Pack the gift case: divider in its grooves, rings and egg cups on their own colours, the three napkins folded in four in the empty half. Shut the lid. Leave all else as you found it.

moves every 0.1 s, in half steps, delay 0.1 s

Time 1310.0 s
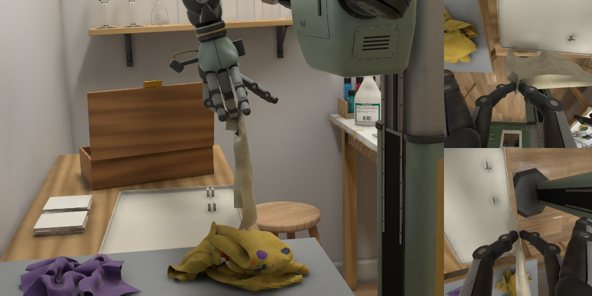C512 R504566645521598501598479505000t500492644i523598633m500509646r477603629e469474712 L503555599521598501496500600000t500509644i523397629m500491646r477398630e518459535

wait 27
R519500501501502493500e499502503 L519500501501500493500
R535502502500502487500e497512504 L535502502501500488500
R542504502500500484500e494518506 L542502502501500486500
R543504504500498484500e495518503 L542502502500500484500
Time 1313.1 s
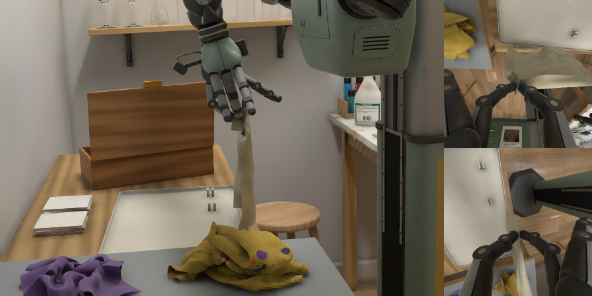C512 R507566645525597501597474504000t500492644i523598633m500509646r477602629e469475712 L507556599525597501496500600000t500509644i523397629m500491646r477398630e518460534

R542504502500500484500 L542502502500500484500
R539504502500500484500 L540504503500500484500
R536510503501500486500 L536510503501500486500
R530516502501500488500 L532516501500500487500
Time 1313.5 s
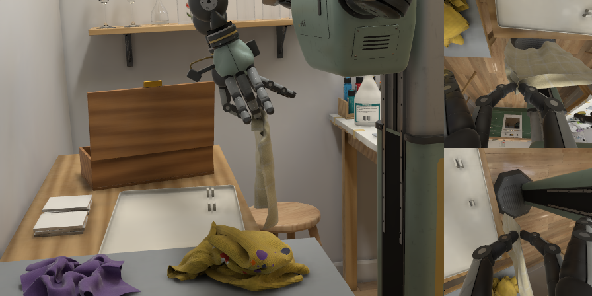C512 R516567646537593502593463505000t500492644i523598633m500509646r477603629e468479712 L516556599537593502496500600000t500509644i523397629m500491646r477398630e517462534

R526526502500500491500 L525526500499500489500e487516505
R517536502501500493500 L519536501501500493500
R513546502500500496500 L513544502
R509550500498500496500 L510548502501500497500
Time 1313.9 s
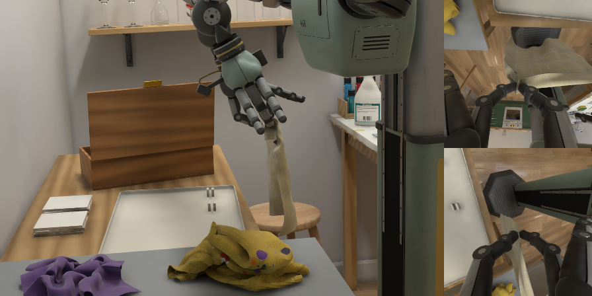C512 R522573646544590502590456504000t500492644i523598633m500510646r477602629e467486711 L521562600544590502495500600000t500509644i523397629m500491646r477398630e515467534

R507554501 L507552501
R505554502 L507552501
R505552502500500500500e496528488 L505552502500500500500
R504552503502500499500 L504552500499500498500
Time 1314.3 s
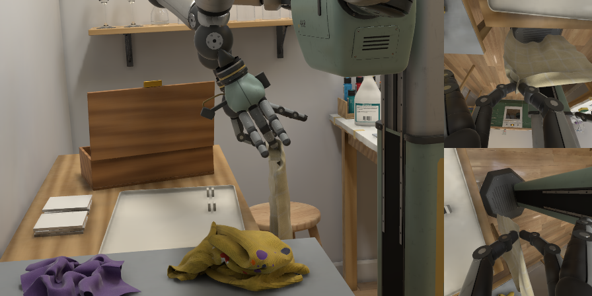C512 R523584646546589502589454505000t500492644i523598633m500510646r477603629e466495710 L522573600545589502495500600000t500509644i523397629m500491646r477398630e511474535

R500548500 L500548500
R496544500 L494544501
R487536500499500503500 L484536500501500502500
R480528501498500505500 L474528498500500504500
